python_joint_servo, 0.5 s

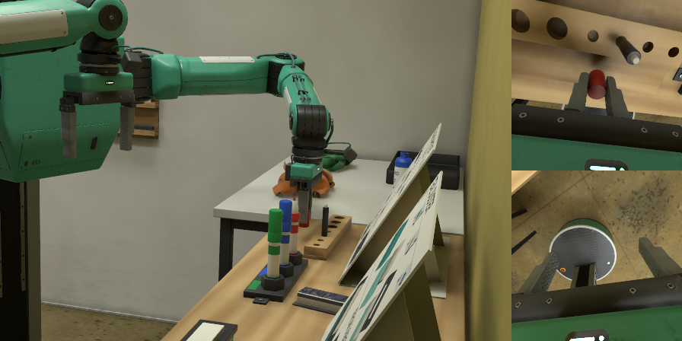R joints 106 50 -86 122 -73 98 -107, 459 -201 255, 0 0 -100, 0 -100 0, 110. L joints 95 59 -106 109 89 -78 69, 543 317 59, 0 0 -100, 32 -95 0, 23. Torso joints 529. Base. Camera 1360 -1026 453, -57 80 -19, 81 58 4
right.servo_j([1.853, 0.879, -1.503, 2.125, -1.266, 1.715, -1.867])
right.gripper.move(0.110)
left.servo_j([1.658, 1.030, -1.843, 1.911, 1.548, -1.367, 1.207])
left.gripper.move(0.023)
torso.move(0.529)
base.move(0.000, 0.000, 0.000)

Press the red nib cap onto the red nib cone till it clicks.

right.servo_j([1.852, 0.879, -1.504, 2.125, -1.268, 1.713, -1.868])
left.servo_j([1.789, 0.899, -1.773, 1.854, 1.695, -1.503, 1.267])
left.gripper.move(0.014)
torso.move(0.530)
